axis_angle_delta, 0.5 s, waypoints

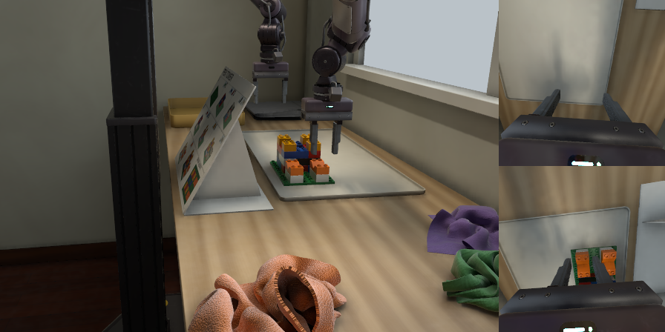R 336 -134 94, 0 0 -100, -100 4 0, 40. L 305 346 136, 0 0 -100, -100 3 0, 82. Base. Camera -33 -1217 394, 16 94 -29, 99 -17 1

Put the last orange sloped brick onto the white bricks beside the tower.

right position: 0.0 -7.4 5.7; rotation: -0.47 -0.65 -0.59 0.1; gripper: 9.1
left position: 0.0 0.0 0.0; gripper: 11.0
